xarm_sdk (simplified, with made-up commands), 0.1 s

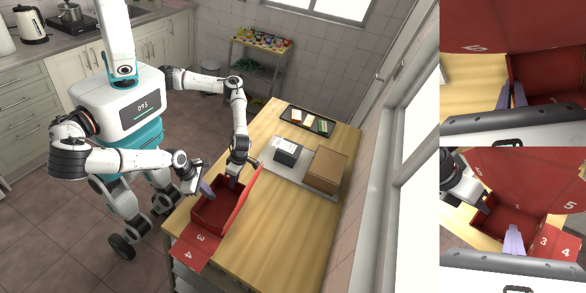R 503 -29 122, 41 33 -85, 39 -90 -16, 0. L 521 125 44, 1 0 -100, 6 -100 0, 9. Base. Camera 782 -526 932, -35 64 -69, 84 54 8
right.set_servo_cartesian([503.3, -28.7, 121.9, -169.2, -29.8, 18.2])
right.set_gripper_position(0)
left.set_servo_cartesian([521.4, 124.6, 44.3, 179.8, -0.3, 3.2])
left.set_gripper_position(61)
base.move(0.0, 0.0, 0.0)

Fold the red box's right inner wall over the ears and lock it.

right.set_servo_cartesian([519.2, -91.8, 118.9, -166.9, -22.2, 14.1])
left.set_servo_cartesian([522.0, 127.2, 42.2, 180.0, 0.2, 3.3])
left.set_gripper_position(42)
base.move(0.0, 0.1, 0.0)
